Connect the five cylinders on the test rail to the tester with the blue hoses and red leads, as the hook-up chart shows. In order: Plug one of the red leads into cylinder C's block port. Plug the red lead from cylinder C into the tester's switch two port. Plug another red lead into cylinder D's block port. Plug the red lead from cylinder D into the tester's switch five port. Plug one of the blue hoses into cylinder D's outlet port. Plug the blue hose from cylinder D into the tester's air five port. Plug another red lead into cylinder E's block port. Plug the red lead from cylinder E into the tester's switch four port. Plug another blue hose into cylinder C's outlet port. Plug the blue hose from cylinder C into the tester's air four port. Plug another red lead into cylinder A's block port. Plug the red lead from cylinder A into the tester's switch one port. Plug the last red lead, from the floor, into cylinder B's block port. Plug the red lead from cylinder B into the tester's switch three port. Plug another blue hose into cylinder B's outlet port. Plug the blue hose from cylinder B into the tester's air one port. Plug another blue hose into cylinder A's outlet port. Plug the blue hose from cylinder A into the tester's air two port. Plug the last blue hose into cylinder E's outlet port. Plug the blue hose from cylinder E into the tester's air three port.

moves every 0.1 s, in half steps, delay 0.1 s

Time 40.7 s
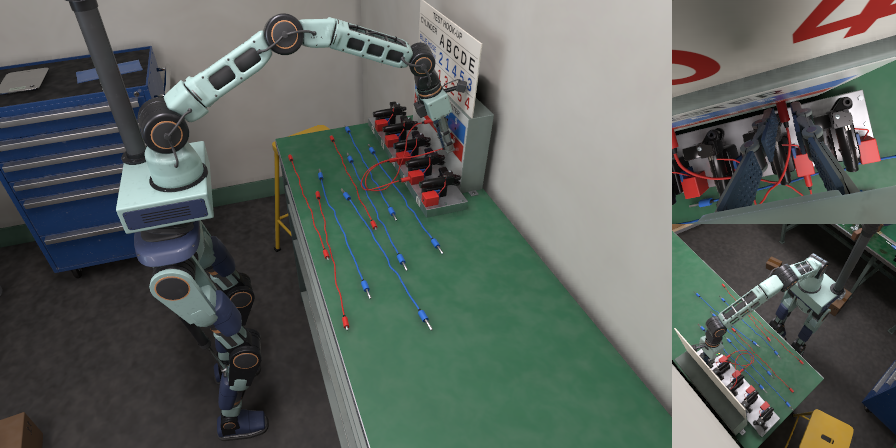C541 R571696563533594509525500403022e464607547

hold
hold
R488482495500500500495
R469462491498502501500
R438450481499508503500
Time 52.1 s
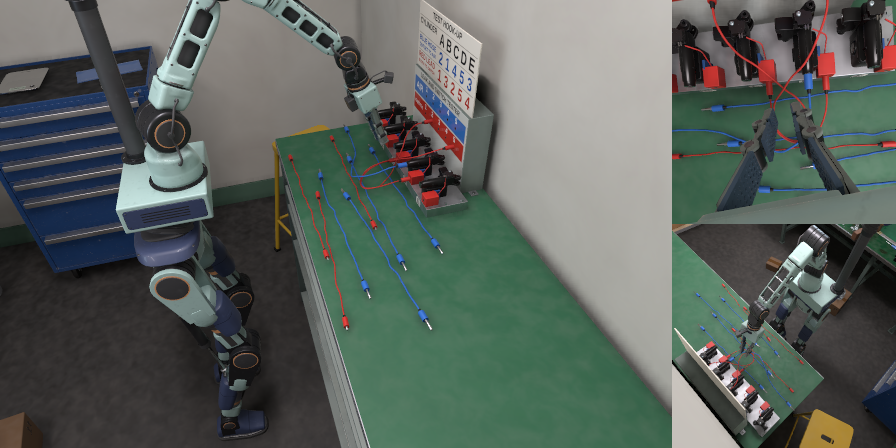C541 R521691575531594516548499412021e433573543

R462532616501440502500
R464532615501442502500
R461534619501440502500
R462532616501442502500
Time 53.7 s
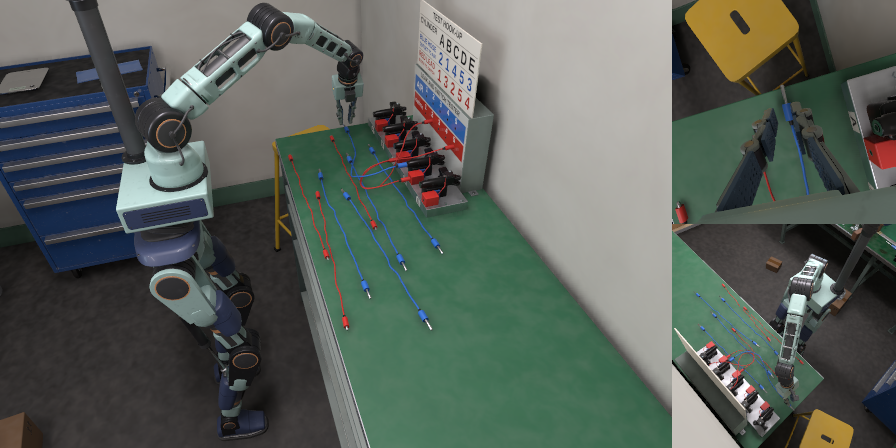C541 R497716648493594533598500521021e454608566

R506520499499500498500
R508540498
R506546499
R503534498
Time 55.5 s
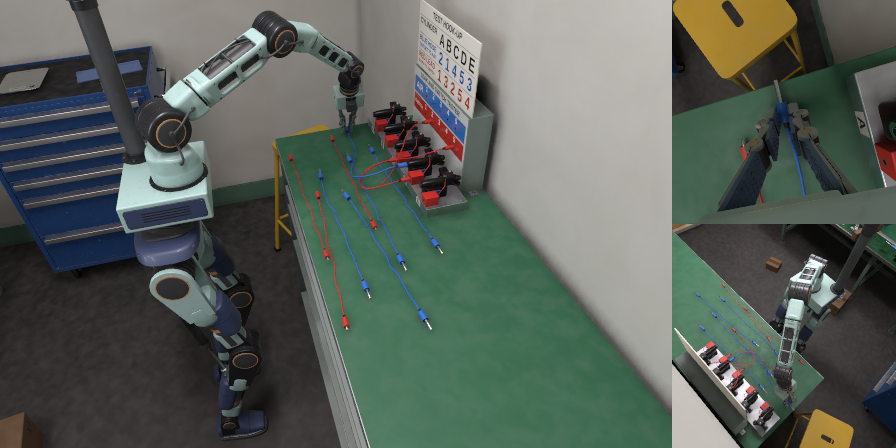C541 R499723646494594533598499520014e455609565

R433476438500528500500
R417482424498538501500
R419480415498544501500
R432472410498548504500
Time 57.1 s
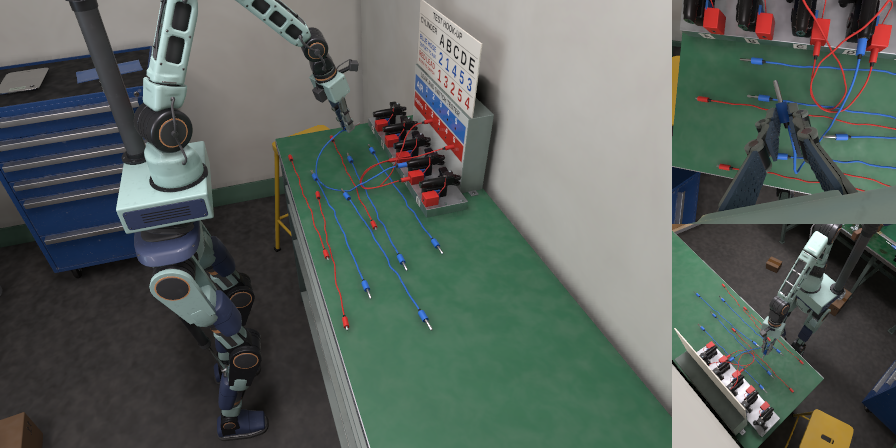C541 R504684578528594520556501417014e420565539

R601466442499524498500
R606476451499524498500
R613484456499524498500
R614498465499522498500
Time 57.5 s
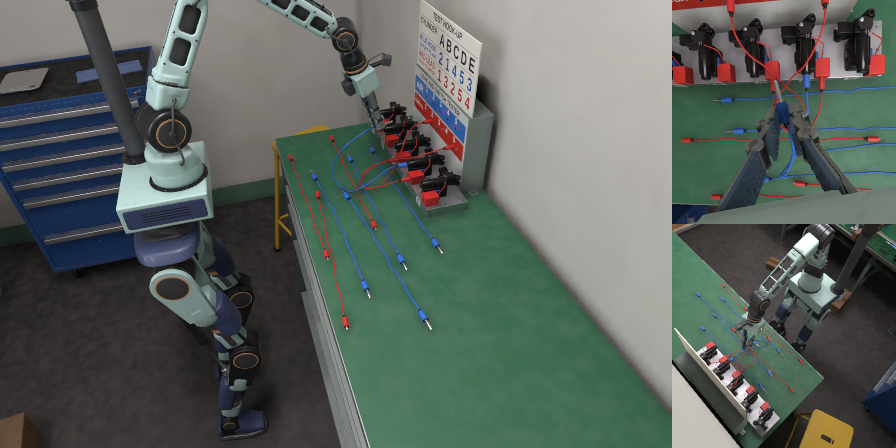C541 R527677566531594514541500409014e432571541

R615508474501522497500
R614516484501520497500
R601518494501514497500
R575516502501508497500
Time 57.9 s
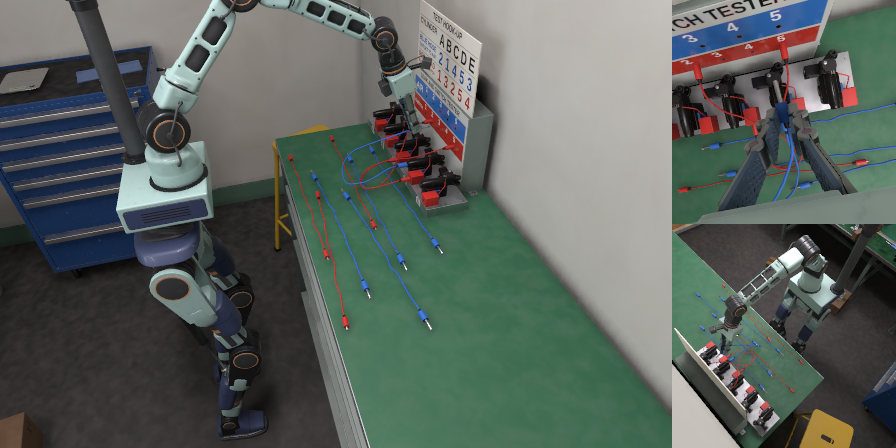C541 R552679560532594508526500403014e449586545

R549512508
R521504508
R507500503
hold
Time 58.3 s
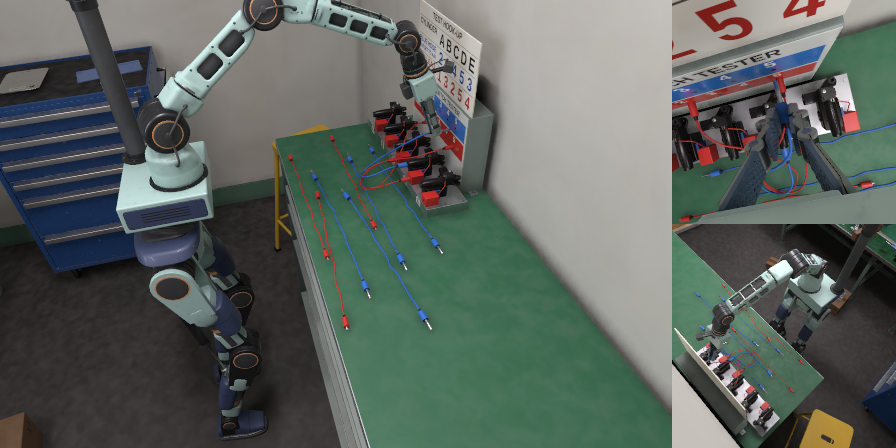C541 R561681561533594508524500403014e454591546

hold
hold
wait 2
R506500499
R512498500502502499500
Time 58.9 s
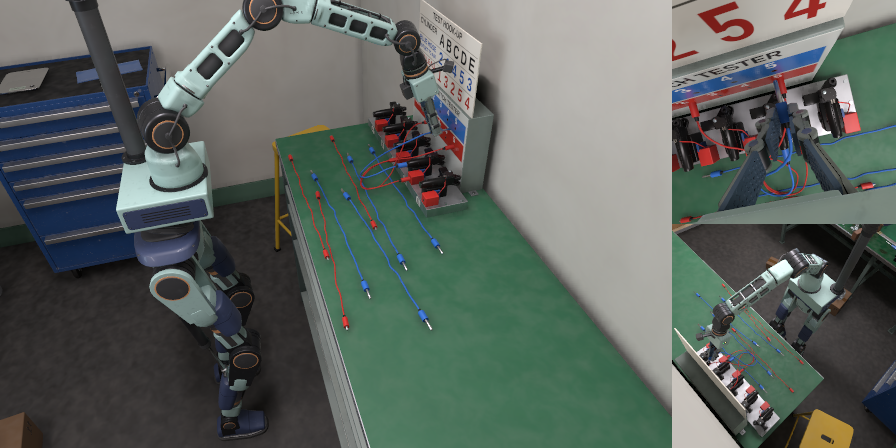C541 R561681561533594508524500403014e454591546

R514500501
R513500502
R512500505
R509500504
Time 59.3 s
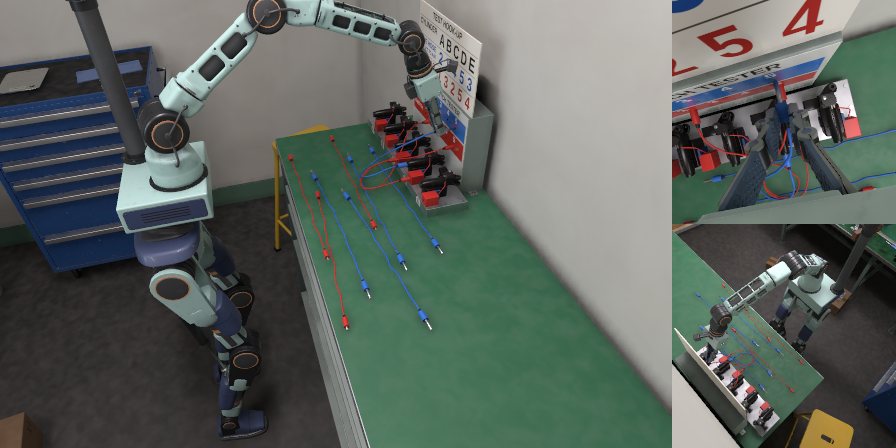C541 R564681562534594509523501403014e456594545

R505500501
hold
hold
R508498502
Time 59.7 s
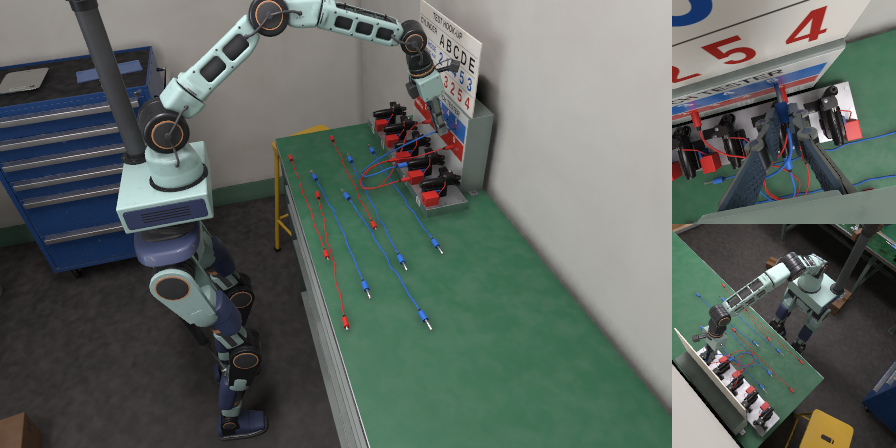C541 R565681562534594509523501403014e457595545

R517498506497500499500
R522498506
R522498506
R522498506
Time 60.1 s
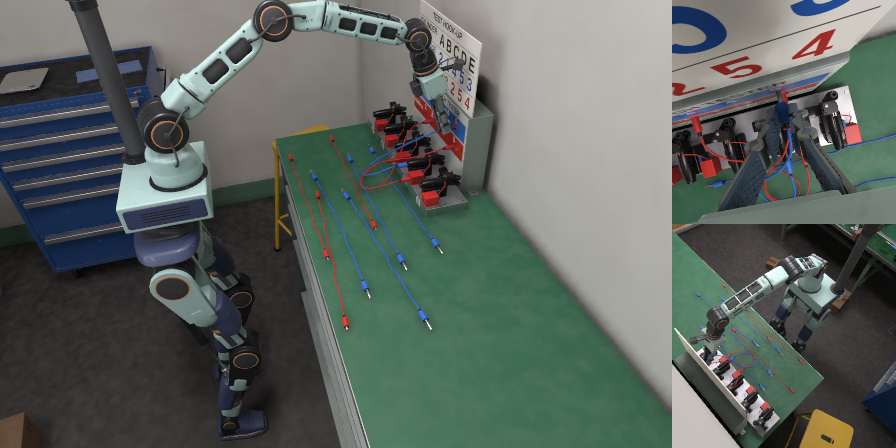C541 R568681563532594507523499403014e460600546

R525498506
R527498507
R530498508
R525498506
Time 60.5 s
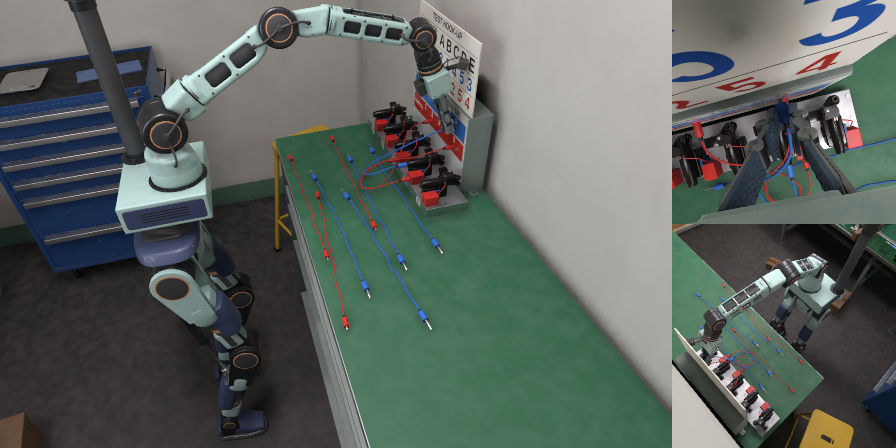C541 R570681563532594507523499403014e462603545

hold
hold
R505498501
R497500499
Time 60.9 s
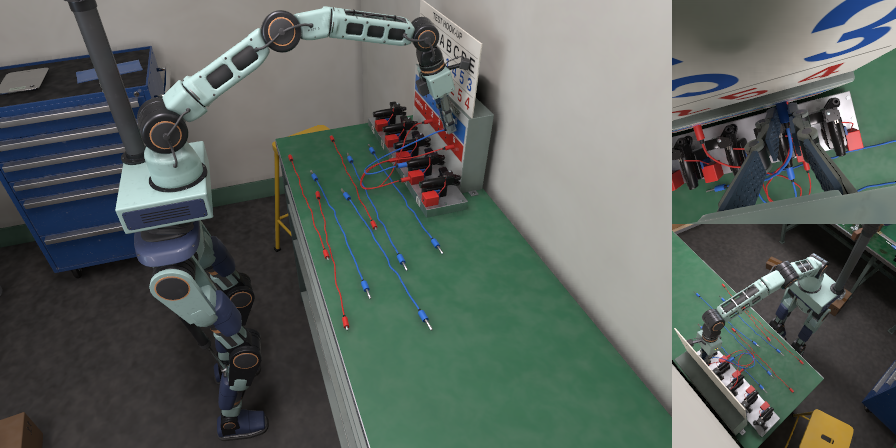C541 R571681563532594507523499403014e462604545

R495500499
hold
hold
R496498500500500500510
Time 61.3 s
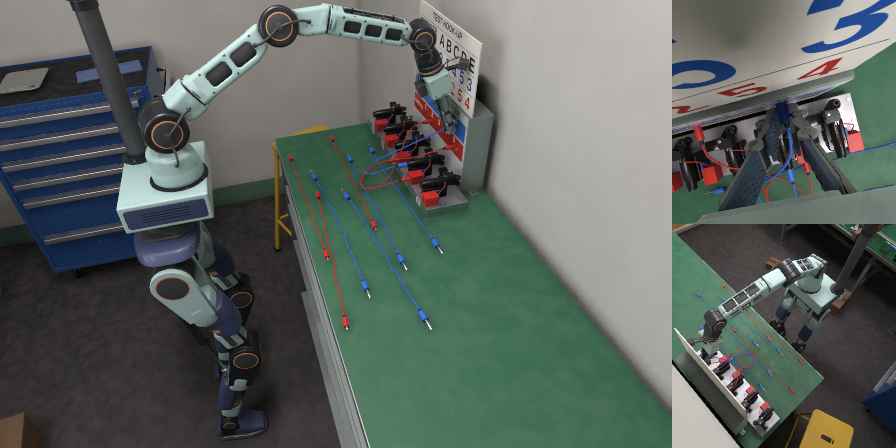C541 R571681563534594508523499403014e461601545

R495498499500500500507
hold
R500502500
hold
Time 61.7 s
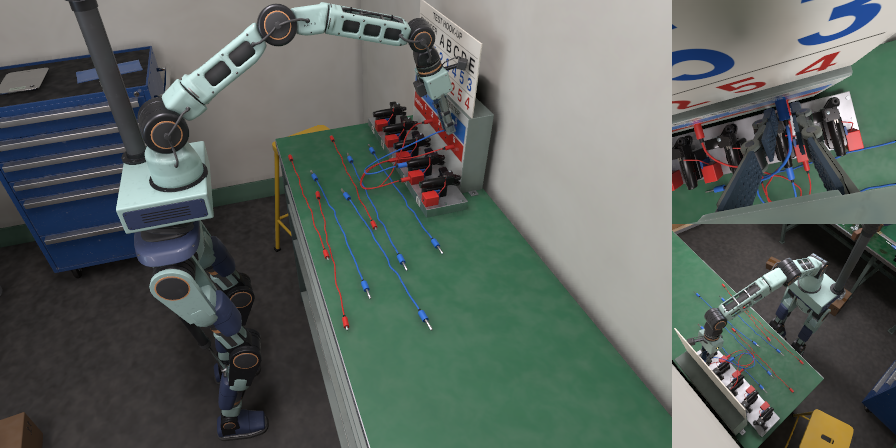C541 R570681563534594508523499403021e461601545

hold
hold
R489482497500500500496
R474464492500506500500
R441460475500522500500e442432516
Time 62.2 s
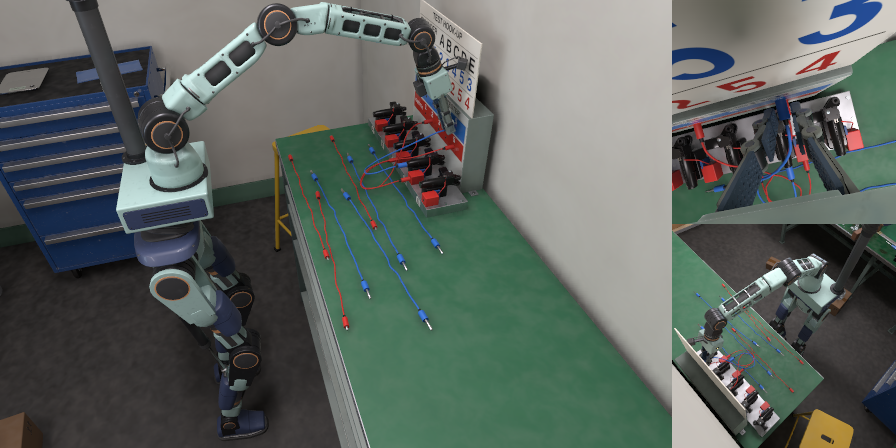C541 R570680563534594508523499403020e460599545

R408470459501540502504e417416524
R394482451501552502500
R395496444499556503500
R404518441499558503500
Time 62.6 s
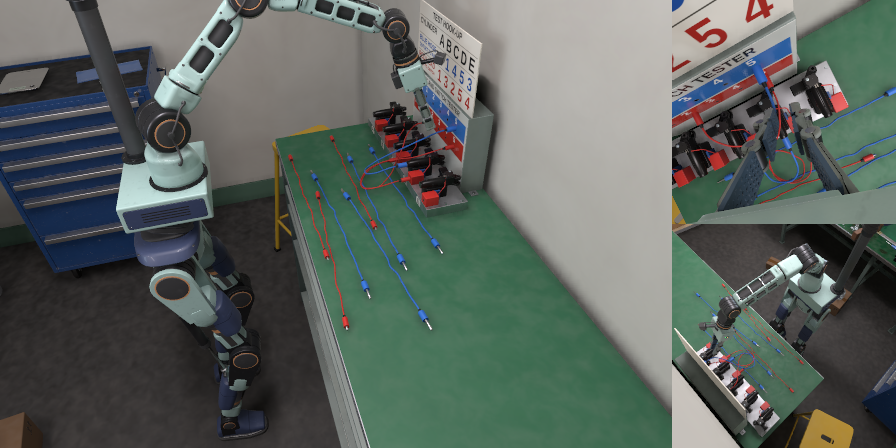C541 R549673554535594498492501400021e439580550

R418538437499560503500
R435558434498562504500
R448568436497558502500
R452576435498558501500
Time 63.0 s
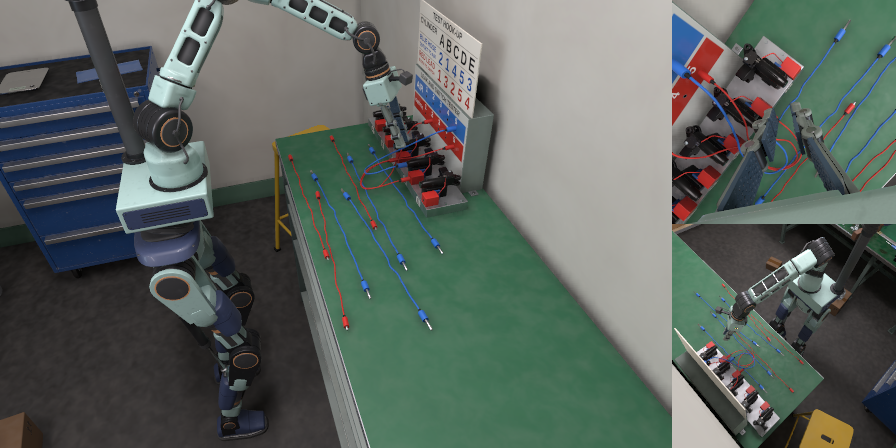C541 R533682541530594484450501413021e433579557

R451578434498560501500
R452574435498560501500
R453572440498556501500
R453576440500554500500e530550531
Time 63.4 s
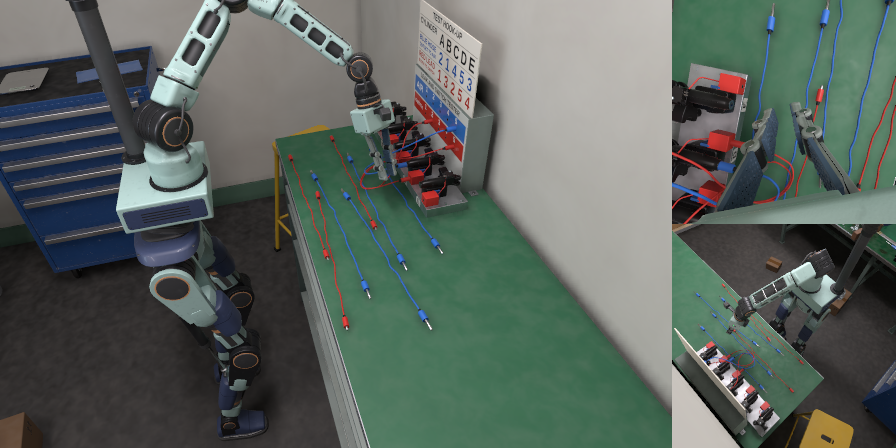C541 R522699527520594472417501444021e437587564

R459574443500550500500
R473562463500534500500
R488546484500514500500
R495526496
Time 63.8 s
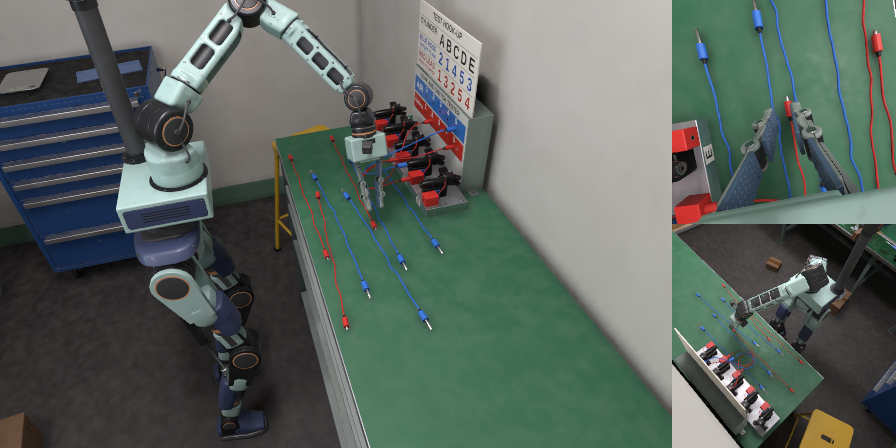C541 R515714517510594468404501472021e443596567

hold
hold
hold
hold
R500522500498504501500
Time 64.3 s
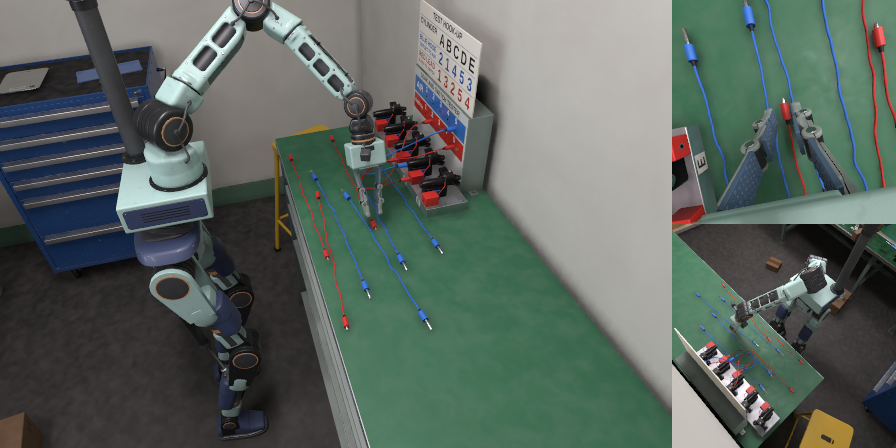C541 R515716517510594468404501472021e444596567

R500542500498508501500
R501546502500508500500
R500532500
R498518501
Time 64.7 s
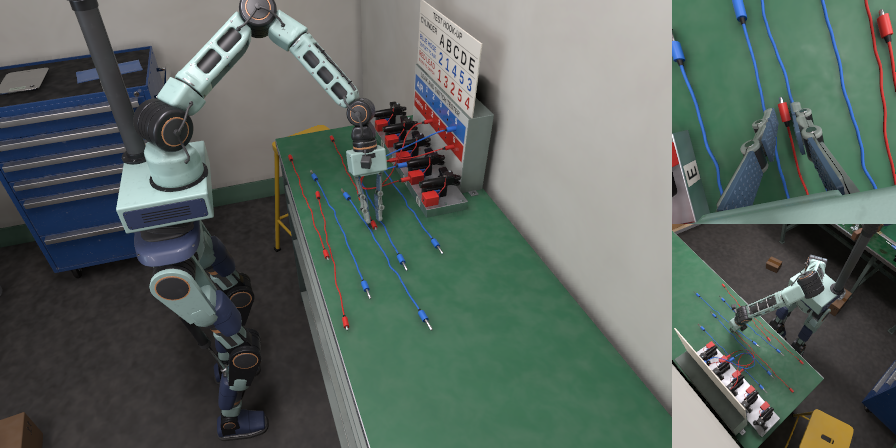C541 R515723517508594467403500476021e447603569

R500506500
hold
R500502500500500500479
hold
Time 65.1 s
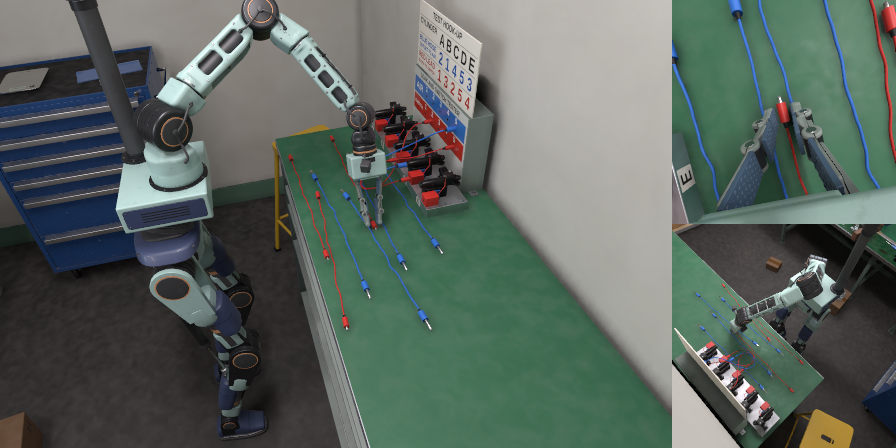C541 R515725517508594467403500476020e448603569

hold
hold
hold
hold
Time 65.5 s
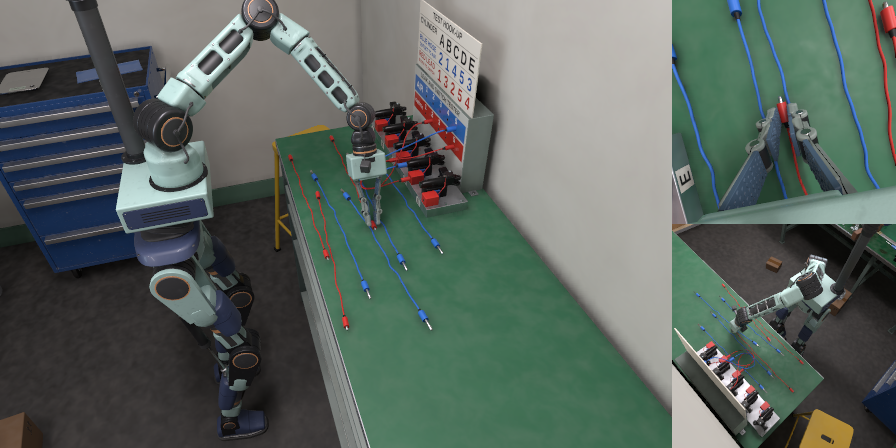C541 R514725517508594466403500477012e448603569

hold
hold
R503480501
R504462502500496500500
R508454502500480500500
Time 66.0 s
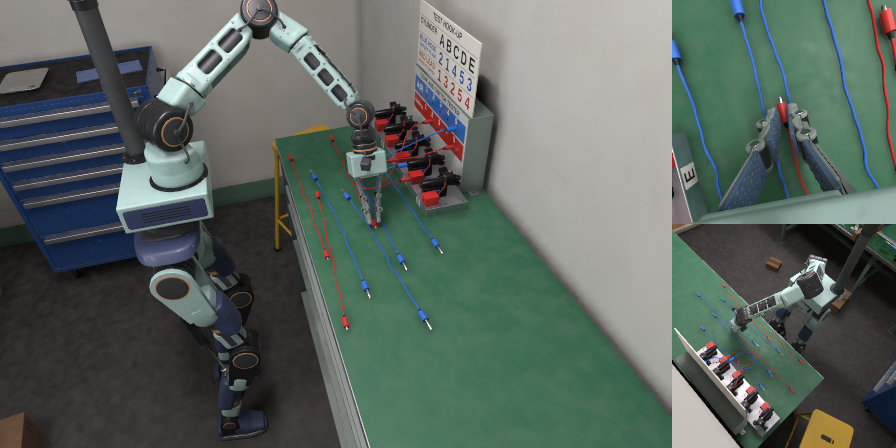C541 R515721517509594467403500475012e446600569

R515460502500464500500
R521474504500454500500
R524486505500450500500
R525490506500446500500
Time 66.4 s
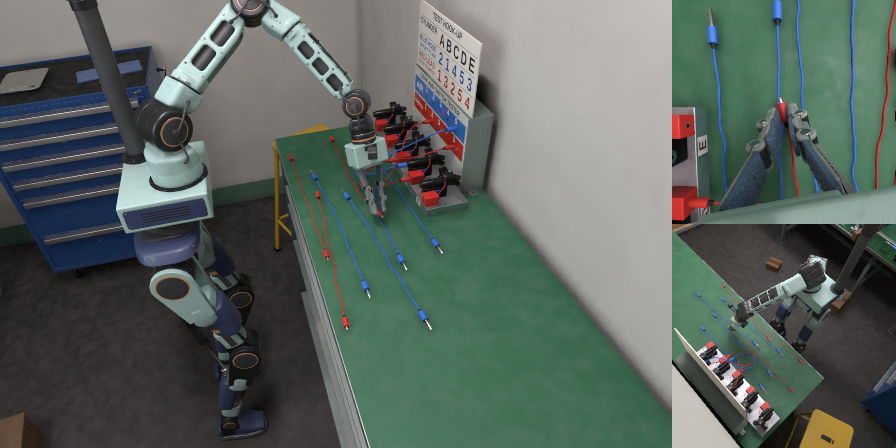C541 R519714518519594471416500446012e444591562

R525490506500446500500
R522490506500446500500
R522490506502448499500
R525490506502446499500
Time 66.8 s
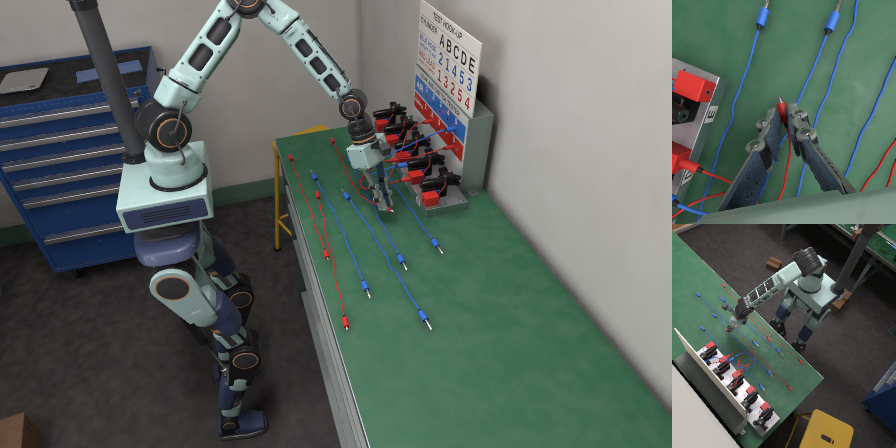C541 R524713519528594479441500419012e444586553

R523490507500448500500
R523490507500448500500
R523488507502446499500
R524490505503446501500
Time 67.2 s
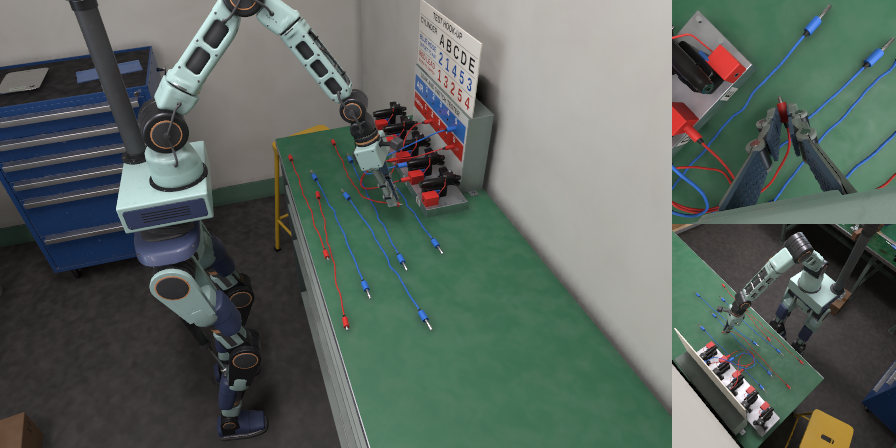C541 R529711520534593491476499403012e446580537

R527492507503446501500
R535508516502452499500
R541524522502460499500
R537530522502472499500
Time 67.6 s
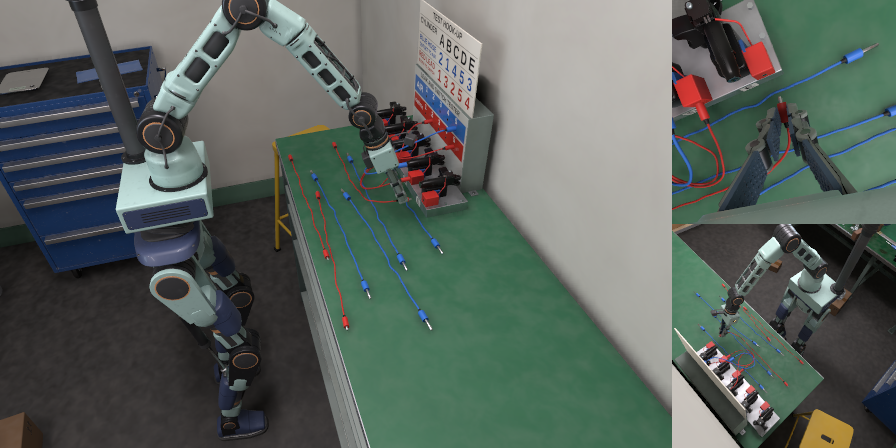C541 R537712523535594506517500402012e452583518

R526526517502486499500
R513514511
hold
R498500501500500500500
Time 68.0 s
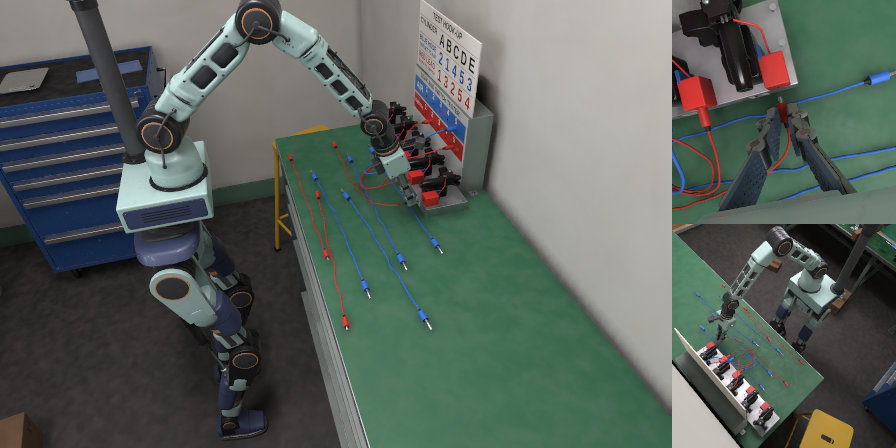C541 R541715526535593509524501403012e456586516

hold
hold
R506500499
R512500497498500501500
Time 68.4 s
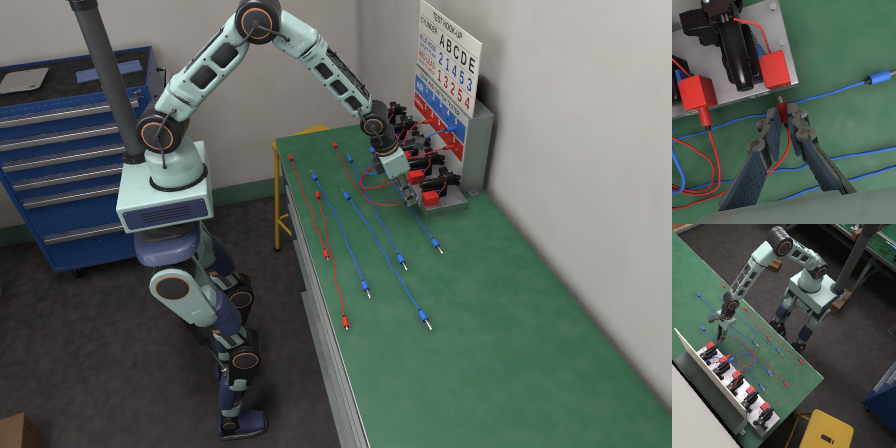C541 R540715526534593509524501403012e456586516

R514502501
R516500504
R516500504
R516498504
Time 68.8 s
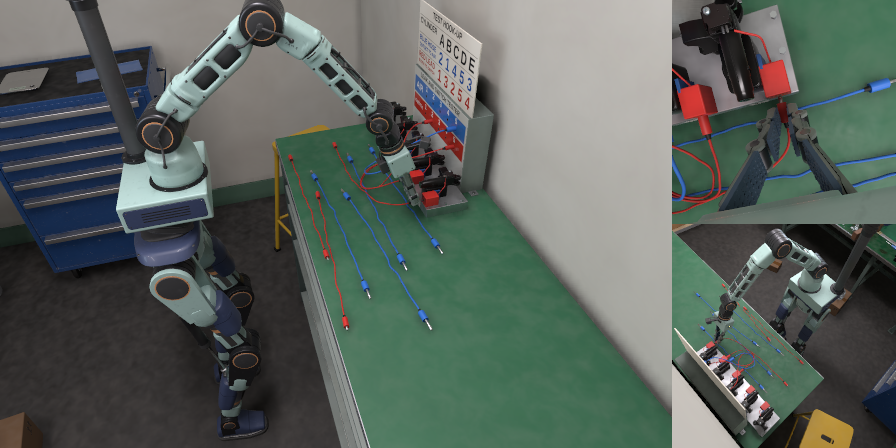C541 R544715526534594508524500403012e457588517

R522498506
R526498508
R526498508500500496500
R523498507
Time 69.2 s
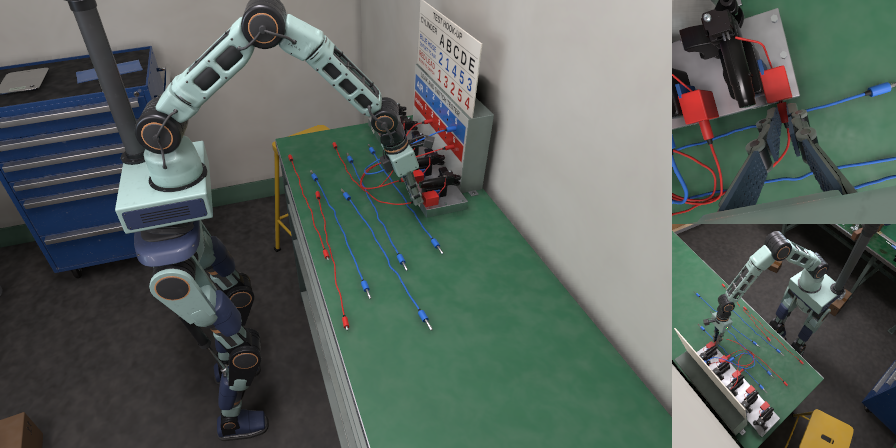C541 R546715526532594508524500403012e459590519

hold
hold
R505500501
R497502499
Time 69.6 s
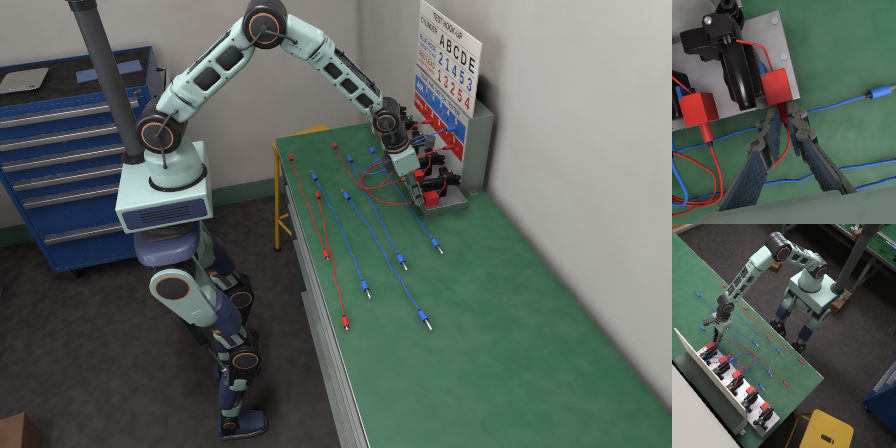C541 R546715526533594508524500403012e459590519

R495502499
hold
hold
R497502499501500502510
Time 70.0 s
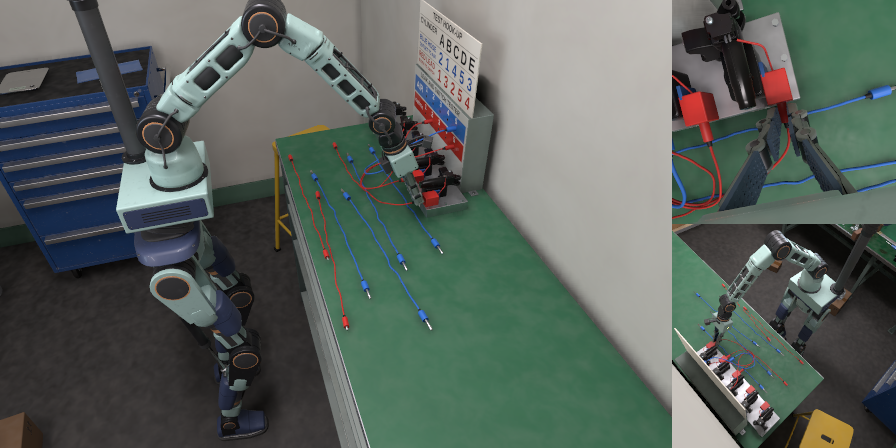C541 R546715526535593508524499403012e458589518

R497502499501500502508
R497500499
hold
hold
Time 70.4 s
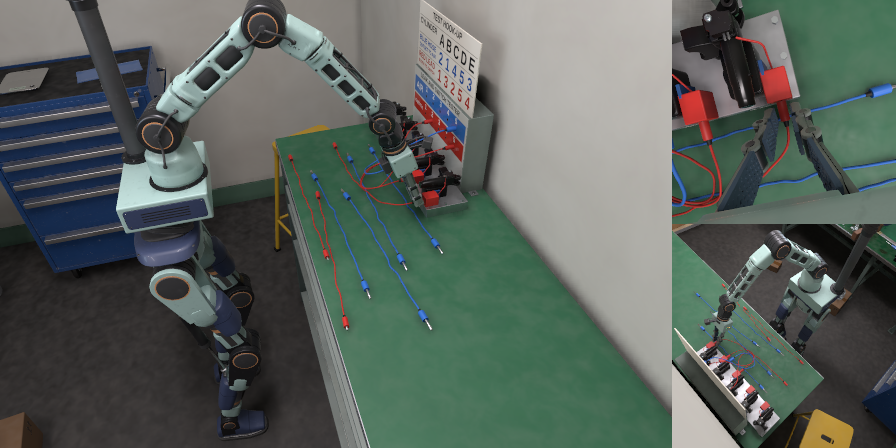C541 R545715526534594508524500403020e458589517

hold
R492480498499498498495
R479460501499494498500
R461440516499478498505
R447436536498462501500
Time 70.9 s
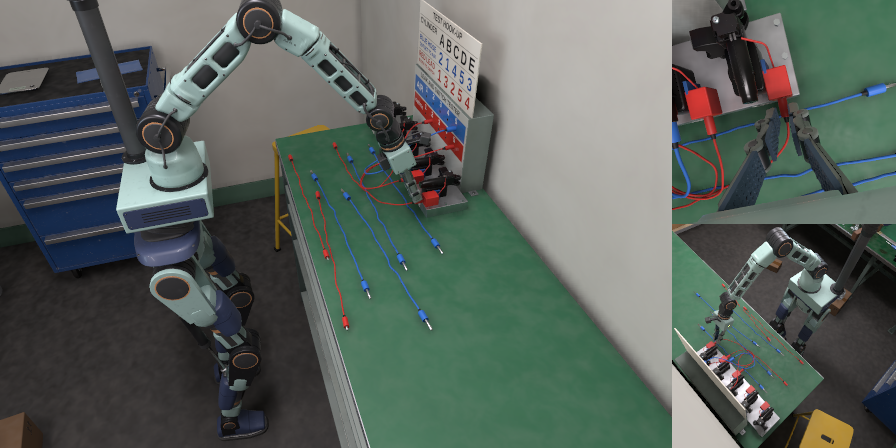C541 R542710527535593509528499404015e453583516

R438434553499450503500
R433444568499446503500e453462484
R433466584499446503500e466474497
R434486600500448504500e484488505
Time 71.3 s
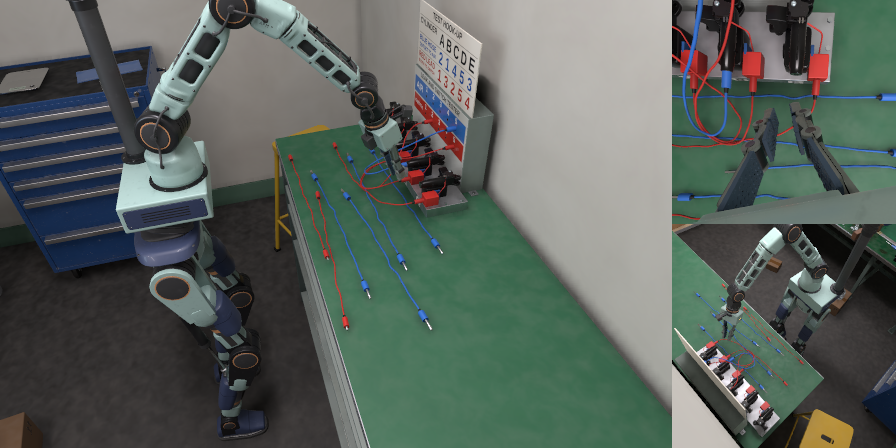C541 R529697539529594520561498420020e442574513

R441506605501452502500e500498512
R445520607501456502500e510506520
R444524610501460502500e517514525
R444526610501460502500
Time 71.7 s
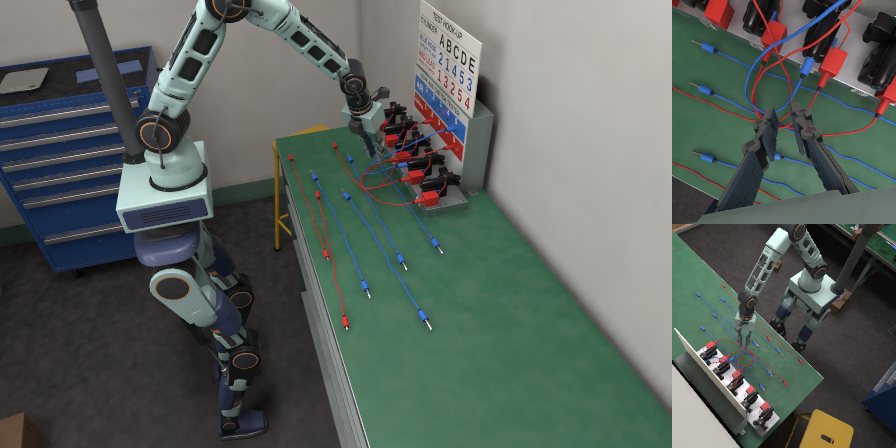C541 R516698563519594528584499446020e443575517

R446524609501460502500
R448524608501462502500
R444524610500460500500
R444524610502460499500
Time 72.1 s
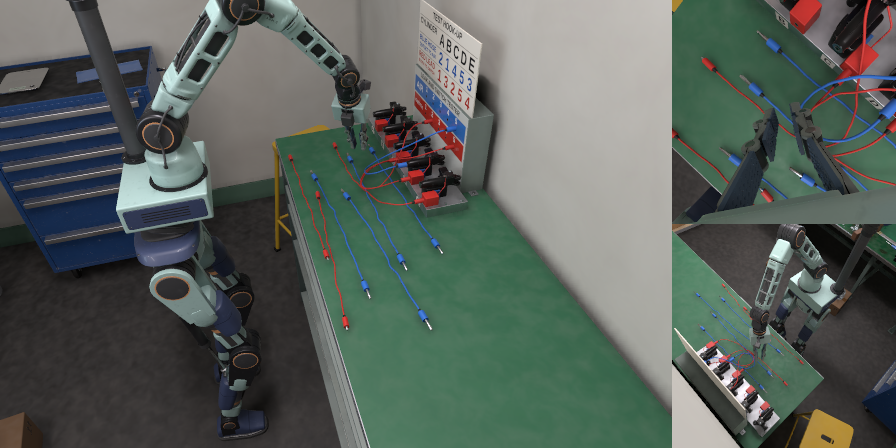C541 R506703583510594532595500470020e447578523

R447524606502460499500
R449524605500462500500
R449526602500462500500
R457530588501468502500
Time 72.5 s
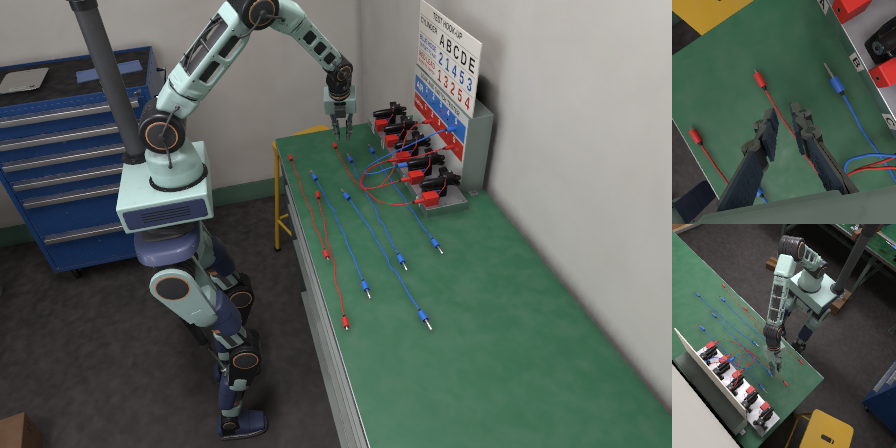C541 R493710610499594533600499504020e453587537

R471534557503478501500
R488534523
R497520507502498499500
hold
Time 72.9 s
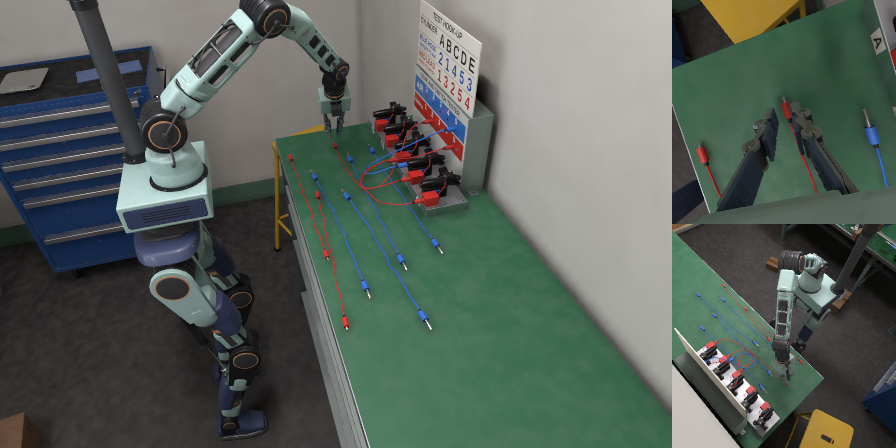C541 R487717621494594533598500517020e456593543

hold
hold
hold
R502520499500496500500
R503540498500492500500
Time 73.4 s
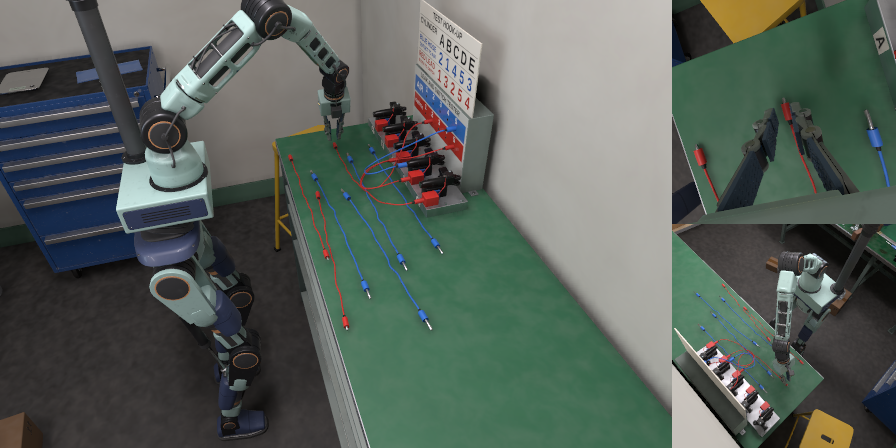C541 R488717621494594533598499518020e457594543

R503544498
R503534501
R500520500
hold
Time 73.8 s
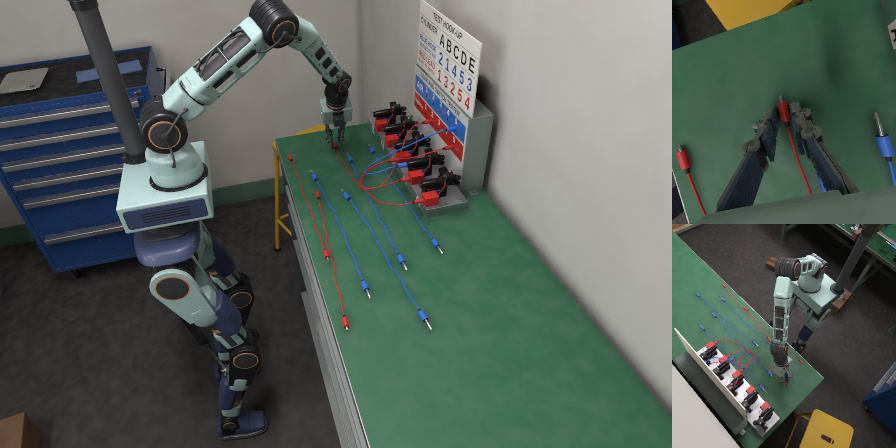C541 R488726621493594533598500521020e460599544

hold
R500500500500500500490
R500500500500500500490
R500500500500500500490
